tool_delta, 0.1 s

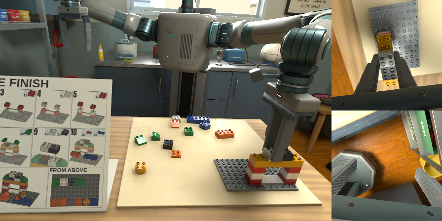R -402 128 992, 0 100 0, -90 0 44, 128. L 287 291 444, 0 100 0, -6 0 100, 31. Base. Camera 399, 2 39 92, 100 -5 0

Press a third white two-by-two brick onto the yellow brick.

R500500500 L500500500500500500515 B500500500
